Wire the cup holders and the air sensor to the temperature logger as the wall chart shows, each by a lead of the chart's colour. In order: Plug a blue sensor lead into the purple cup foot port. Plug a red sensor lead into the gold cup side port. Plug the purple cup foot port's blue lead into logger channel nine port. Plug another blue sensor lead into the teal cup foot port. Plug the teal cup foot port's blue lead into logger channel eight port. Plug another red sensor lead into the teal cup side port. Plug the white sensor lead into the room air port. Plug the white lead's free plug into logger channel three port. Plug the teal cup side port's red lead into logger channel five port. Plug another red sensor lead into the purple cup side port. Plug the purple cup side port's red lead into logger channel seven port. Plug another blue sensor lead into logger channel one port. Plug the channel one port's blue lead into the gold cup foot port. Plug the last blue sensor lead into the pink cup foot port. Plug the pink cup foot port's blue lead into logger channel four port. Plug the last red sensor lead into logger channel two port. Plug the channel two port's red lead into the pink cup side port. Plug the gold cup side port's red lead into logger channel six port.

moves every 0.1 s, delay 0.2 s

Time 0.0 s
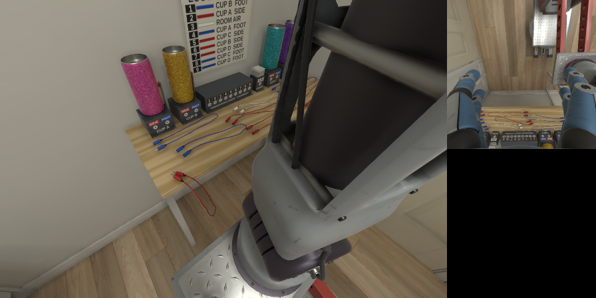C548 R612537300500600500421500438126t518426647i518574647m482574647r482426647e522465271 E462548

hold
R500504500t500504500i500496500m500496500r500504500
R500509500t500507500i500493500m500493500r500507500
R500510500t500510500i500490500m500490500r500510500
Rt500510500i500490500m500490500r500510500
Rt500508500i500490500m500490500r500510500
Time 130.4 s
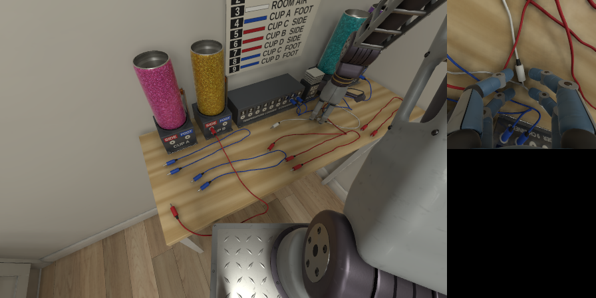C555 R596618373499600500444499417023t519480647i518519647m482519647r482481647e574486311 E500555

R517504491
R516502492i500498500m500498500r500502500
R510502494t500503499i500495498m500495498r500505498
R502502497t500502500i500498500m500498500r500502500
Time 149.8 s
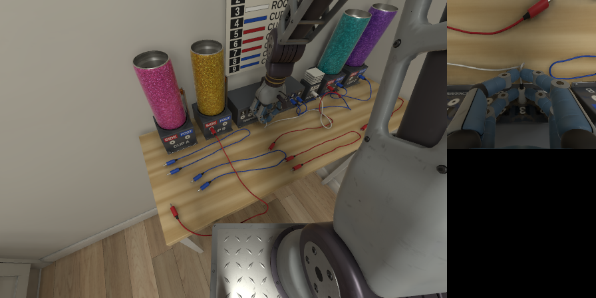C555 R539611365498600503410500457009t518486646i518511646m482514646r482486646e545476300 E500555

R498488491499532501500t500498500r500497500
R496491490499543501500i500502500
R495492489499550502500
R495494490499553502500
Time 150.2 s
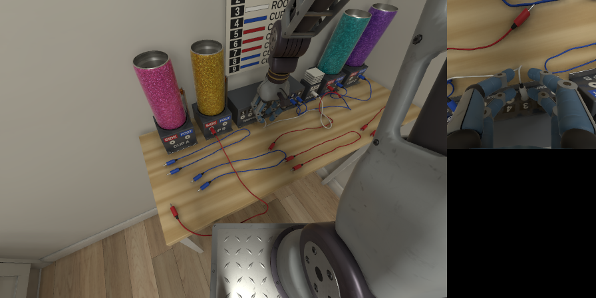C555 R538605361499600503401499488021t518482647i518518646m482518646r482481647e545473294 E500555

R495494491499554502500
R496496492498554502500
R498497493498555502500
R499498494499555501500
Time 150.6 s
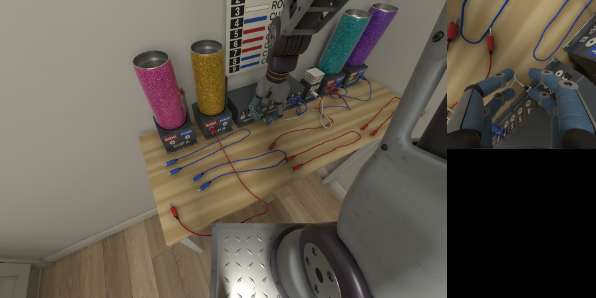C555 R536602357499600503419497558022t518481647i518519647m482519646r482481647e545471290 E500555

R500498495499555501500
R501499495499555501500
R503500495499556501500
R505500495499556501500
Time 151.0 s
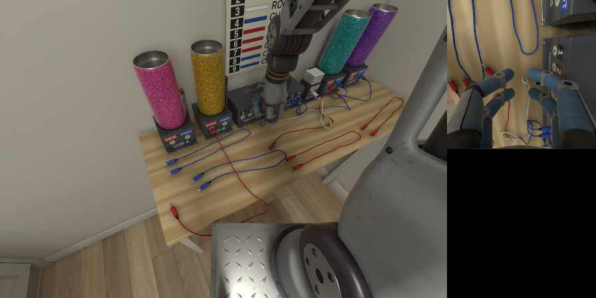C555 R536602355499600502482498598022t518481647i518519647m482519646r482481647e545470288 E500555

R506500495499556501500
R508500494499556501500
R509501493500556501500
R510502493500556501500
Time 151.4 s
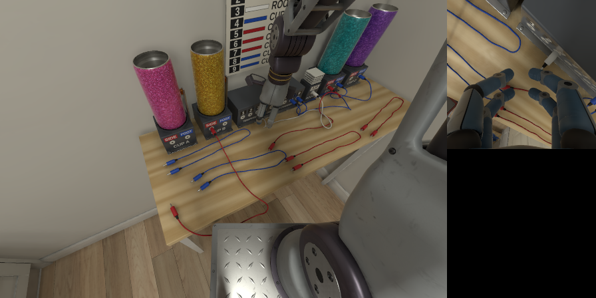C555 R538602353499600501557500582022t518481647i518519647m482519646r482481647e546470287 E500555

R510503491499556500500
R511503490499556500500
R511503489499556500500
R510504488500556500500
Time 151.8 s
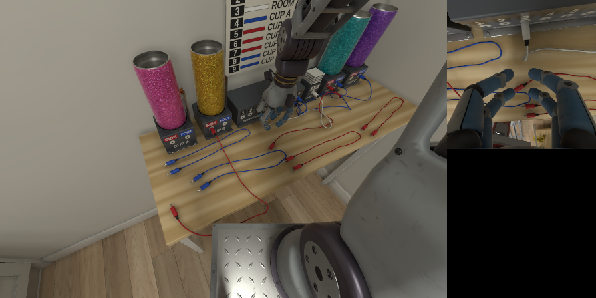C555 R542602349500600501598500518022t518481647i518519647m482519646r482481647e547469285 E500555

R510506488500554500500
R508507489500548500500
R506508491499540500500
R503509493499527500500
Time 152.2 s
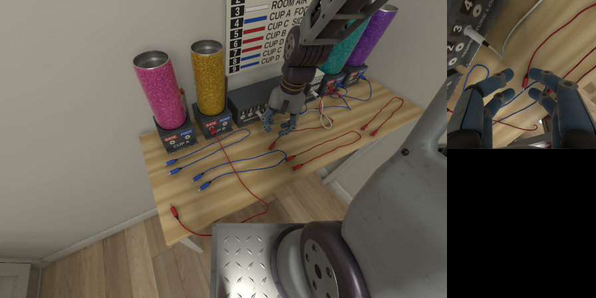C555 R547604345500600501584500445022t518481647i518519647m482519646r482481647e549468284 E500555

R502509495500515500500
R501506498500506500500
hold
hold
